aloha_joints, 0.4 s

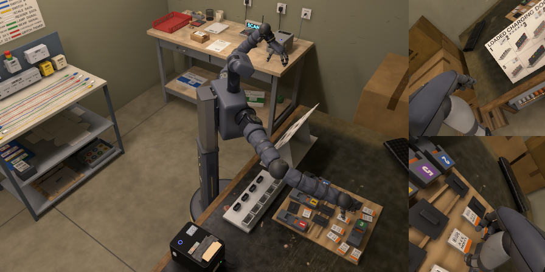R joints 61 91 -79 55 139 -62 -93, 408 -703 921, 11 -14 -99, 79 62 0, 29, tips 15 16 125, 15 77 125, 6 43 75, -10 40 66, -22 39 59. L joints 91 59 -38 108 107 -103 7, 420 250 1255, 0 0 -100, -65 76 0, 96, tips 15 12 123, 21 -106 124, 4 -106 125, -13 -107 122, -28 -104 102. Torso joints 692. Base. Camera -484 -1531 2362, 17 73 -66, 97 -26 -4
[1.584, 1.028, -0.656, 1.893, 1.861, -1.790, 0.124, 1.00, 0.015, 0.012, 0.123, 0.021, -0.106, 0.124, 0.004, -0.106, 0.125, -0.013, -0.107, 0.122, -0.028, -0.104, 0.102, 1.072, 1.582, -1.381, 0.957, 2.426, -1.080, -1.622, 0.30, 0.015, 0.016, 0.125, 0.015, 0.077, 0.125, 0.006, 0.043, 0.075, -0.010, 0.040, 0.066, -0.022, 0.039, 0.059, 0.692, 0.000, 0.000, 0.000]

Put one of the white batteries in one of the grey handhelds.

[1.584, 1.028, -0.656, 1.892, 1.861, -1.791, 0.124, 1.00, 0.015, 0.012, 0.123, 0.021, -0.106, 0.124, 0.004, -0.106, 0.125, -0.013, -0.107, 0.122, -0.028, -0.104, 0.102, 1.063, 1.579, -1.387, 0.959, 2.438, -1.067, -1.629, 0.30, 0.015, 0.017, 0.125, 0.015, 0.078, 0.125, 0.007, 0.043, 0.074, -0.011, 0.040, 0.066, -0.021, 0.039, 0.060, 0.692, 0.000, 0.000, 0.000]
